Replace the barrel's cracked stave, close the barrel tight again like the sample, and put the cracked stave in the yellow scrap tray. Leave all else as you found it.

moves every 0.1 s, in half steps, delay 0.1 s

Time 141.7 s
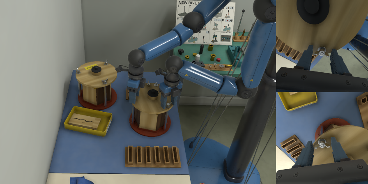C540 R506745523500600500521500598046e569663567 L546745515500600500583500556046e623702501

R500500500500398500500 L500498500500398500500
R500498500500438500500 L500498500500438500500
R500498500500480500500 L500500500500480500500
hold
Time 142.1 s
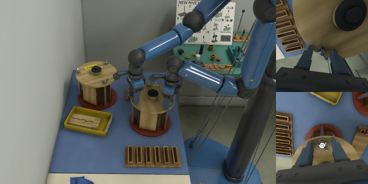C540 R506744523500600500463500593046e569663566 L546745514500600500538500593046e623702501

R501500502500500500460 L501500502500500500460
R501500502500500500460 L501498502500500500460
R500500500500500500460 L500498500500500500460
L500500500500500500460
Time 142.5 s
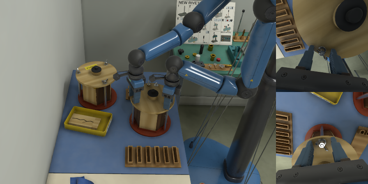C540 R506745524500600500462500593044e569663567 L546745515500600500537500593034e623702501

R502498499500500500464 L500500500500500500472
hold
hold
hold
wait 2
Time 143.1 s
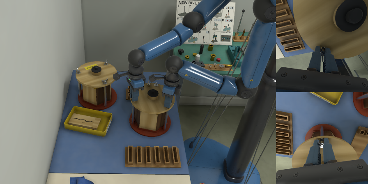C540 R506745523500600500462500592013e569663566 L546745515500600500537500593013e623702501

R502500499500548500500 L500500500500548500500
R502500499500594500500 L500500500500594500500
R502500499500608500500 L500500500500608500500
R502500499500610500500 L500500500500608500500
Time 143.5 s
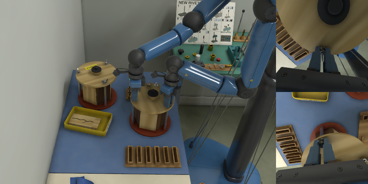C540 R506745524500600500506500600013e569662566 L546745515500600500574500567013e623702501

R502500499500610500500 L500500500500608500500
R502500499500610500500 L500500500500610500500
R502500499500610500500 L500500500500610500500
R502500499500610500500 L500500500500608500500
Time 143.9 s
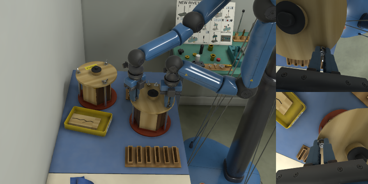C540 R506745524500600500578500562013e569663567 L546745515500600500599500489013e623702501

R502500499500610500500 L500500500500608500500
R500500497500610500500 L500500500500610500500
R500500497500608500500 L500500500500610500500
R500500497500608500500 L500500500500608500500
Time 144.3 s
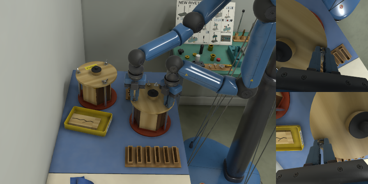C540 R506745524500600500599500483013e569663567 L546745515500600499559500419013e623702501

R500500497500610500500 L500500500500608500500
R499500498500610500500 L498500501502610499500
R499500498500610500500 L498500501502610499500
R499500498500610500500 L498500501500608500500
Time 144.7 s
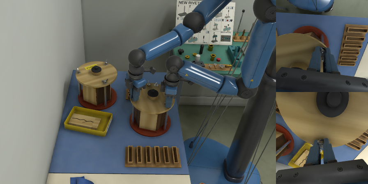C540 R506745524500600500554500416013e570664567 L546745514500600500479500402013e623702501

R499500498500610500500 L498500501500608500500
R499500498500608500500 L498500501500610500500
R499500498500608500500 L498500501500610500500
R499500498500610500500 L498500501500608500500
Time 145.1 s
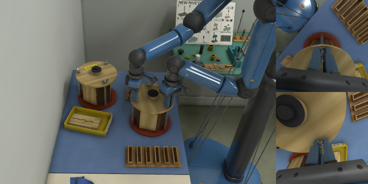C540 R506745524500600500473500404013e570663567 L546745514500600500413500450013e623702501

R500500500500610500500 L498500501500608500500
R500500500500608500500 L501500502500610500500
R500500500500608500500 L501500502500610500500
R500500500500610500500 L501500502500608500500
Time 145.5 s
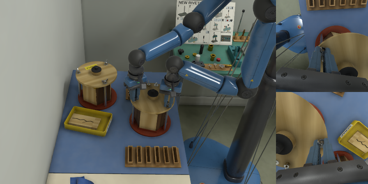C540 R506745523500600500410500455013e570663567 L546745514500600500405500531013e623702501

R500500500500608500500 L501500502500608500500
R500500500500608500500 L501500502500610500500
R500500500500610500500 L501500502500610500500
R500500500500602500511 L501500502500602500511
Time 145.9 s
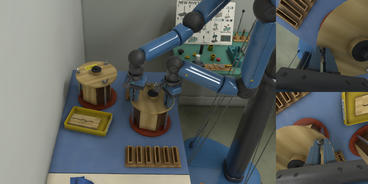C540 R506745523500600500407500537013e569663566 L546745514500600500459500591013e623702501

R500500500500562500500 L501500502500562500500
R501500502500520500500 L501500502500520500500
hold
R500500500500500500500
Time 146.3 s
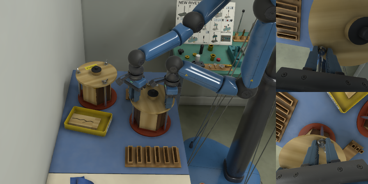C540 R506745524500600500428500569024e569663566 L546745515500600500497500600024e623702501

hold
R500498500500492500522 L500500500500492500522
R500500500500454500500 L500500500500454500500
R501500502500412500500 L500500500500412500500
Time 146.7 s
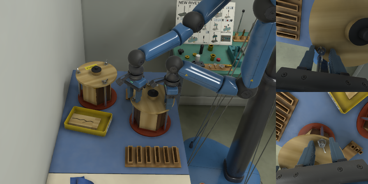C540 R506745523500600500423500563045e569662566 L546745515500600500489500599045e623702501

R500498500500394500500 L500498500500394500500
R502500499500392500500 L500498500500392500500
R502500499500392500500 L500500500500392500500
R501500502500392500500 L502500499500390500500
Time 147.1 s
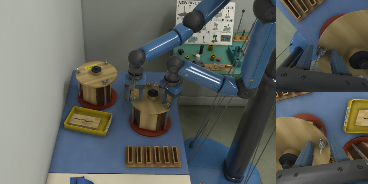C540 R506745523500600500401500489046e569663566 L546745515500600500421500562046e623702501

R500498500500392500500 L502500499500392500500
R500500500500390500500 L500500500500392500500
R500500500500390500500 L500500500500392500500
R500500500500392500500 L500500500500390500500
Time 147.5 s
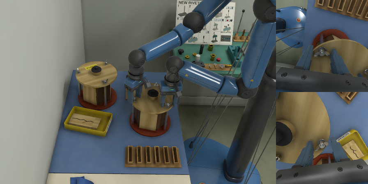C540 R506745523500600500442500419046e570663567 L546745515500600500402500483046e623702501

R500498500500392500500 L500500500500390500500
R501498502500392500500 L500498500500392500500
R501500502500390500500 L500498500500392500500
R501500502502390499500 L501500502500392500500
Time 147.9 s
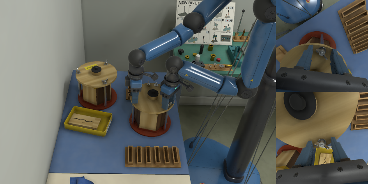C540 R506745523500600500521500402046e570664567 L546745514500600500447500415046e623702501

R500500500502392499500 L501500502500392500500
R502500499500392500500 L500500500500390500500
R502498499500392500500 L500500500500392500500
R500500500500392500500 L500498500500392500500
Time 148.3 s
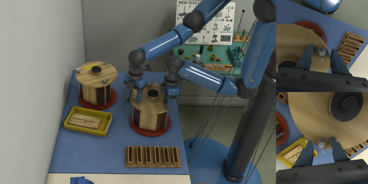C540 R506745524500600500587500450046e569663567 L546745515500600500528500404046e623702501

R500498500500392500500 L500498500500392500500
R500498500500390500500 L500500500500390500500
R500500500500390500500 L502500499500390500500
R500500500500392500500 L500500500501392502500
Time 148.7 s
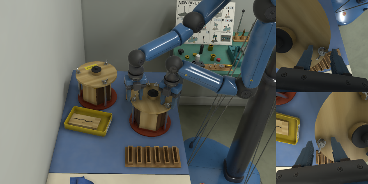C540 R506745523500600500595500532046e569663566 L546745515500600500590499456046e623702501

R500500500500392500500 L500500500501392502500
R500500500500392500500 L500498500500392500500
R500498500500392500500 L501498502500392500500
R500498500500392500500 L501500502500392500500
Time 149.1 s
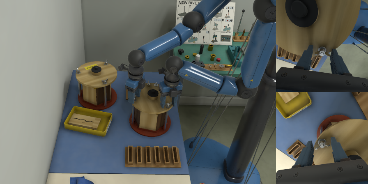C540 R506745523500600500541500591046e569662566 L546745515500600500593500537046e623702501

R500500500500390500500 L500500500500390500500
R501500502500398500500 L500500500500398500500
R500500500500438500500 L500500500500438500500
L502500499500478500500
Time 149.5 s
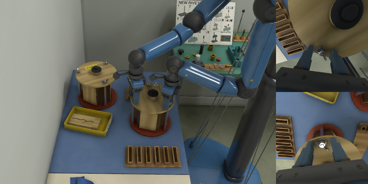C540 R506745524500600500466500594046e569663566 L546745515500600500541500591046e623702501

hold
R500498500500500500460 L500498500500502500460
R500498500500500500460 L500498500500502500460
R500500500500500500460 L501500502500500500460
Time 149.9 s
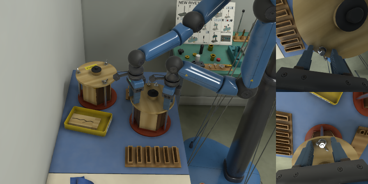C540 R506745523500600501462500593046e569662566 L546745514500600500538500593046e623702501

L501500502
hold
L500500500500500500465
R503498500500500500468
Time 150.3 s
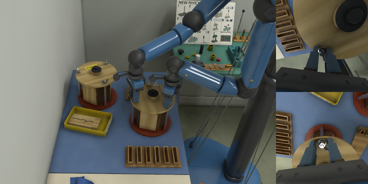C540 R506745523500600501462499593026e569662566 L546745515500600500537500593014e623702501

hold
hold
hold
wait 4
R503500500500546500500 L502500499500548500500
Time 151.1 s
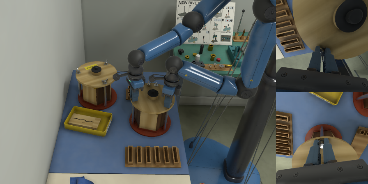C540 R506745523500600501462500593013e569662566 L546745515500600500537500593013e623702501

R503500500498594501500 L502500499500594500500
R503500500498608501500 L502500499500608500500
R504500499500610500500 L502500499500610500500
R504500499500610500500 L502500499500610500500
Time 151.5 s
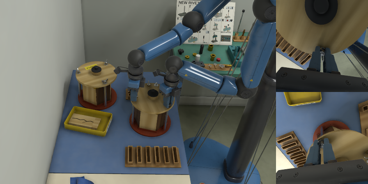C540 R506745524500600500526500596013e569662566 L546745515500600500587500550013e623702501

R503500498500610500500 L500500497500610500500
R503500498500610500500 L500500497500608500500
R503500498500610500500 L500500497500608500500
R502500496500610500500 L499500498500608500500
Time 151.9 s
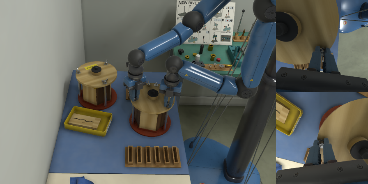C540 R506745524500600500589500545013e569662566 L546745515500600500595500469013e623702501

R502500496500610500500 L499500498500608500500
R500500497500610500500 L499500498500610500500
R500500497500610500500 L497500500500610500500
R499500496500610500500 L497500500500608500500
